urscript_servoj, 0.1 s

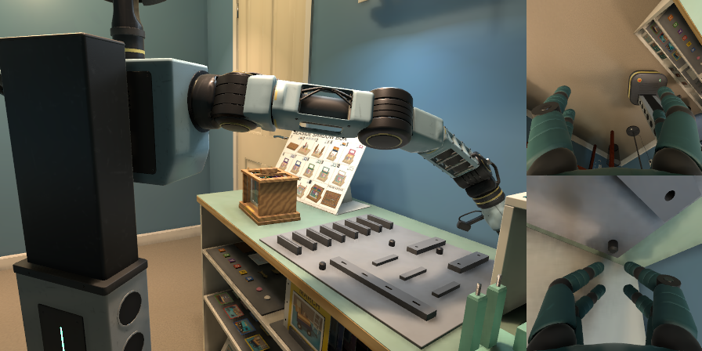R joints 70 83 -101 50 68 -50 -12, 328 -831 884, -2 -61 -79, 100 -4 0, 26, tips 19 -21 131, 19 21 131, -19 21 131, -19 -21 131. L joints -2 103 21 106 109 -104 111, 385 420 1133, 0 0 -100, 0 -100 0, 112, tips 19 66 131, 19 -66 131, -19 -66 131, -19 66 131. Torso joints 712. Base. Camera -537 -507 1203, 92 33 -21, 34 -94 2
servoj([1.2267, 1.4515, -1.7568, 0.8693, 1.1825, -0.8699, -0.2086]) # right
rq_move(197) # right
set_thumb([0.019, -0.021, 0.131]) # right
set_index([0.019, 0.021, 0.131]) # right
set_middle([-0.019, 0.021, 0.131]) # right
set_ring([-0.019, -0.021, 0.131]) # right
servoj([-0.0408, 1.8063, 0.3673, 1.8461, 1.8952, -1.8087, 1.9335]) # left
rq_move(0) # left
set_thumb([0.019, 0.066, 0.131]) # left
set_index([0.019, -0.066, 0.131]) # left
set_middle([-0.019, -0.066, 0.131]) # left
set_ring([-0.019, 0.066, 0.131]) # left
set_torso([0.712])
set_base([0.000, 0.000, 0.0000])

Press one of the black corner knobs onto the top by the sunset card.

servoj([1.2035, 1.4298, -1.7647, 0.8390, 1.2030, -0.8464, -0.2074]) # right
rq_move(198) # right
set_base([0.000, 0.000, 0.0002])
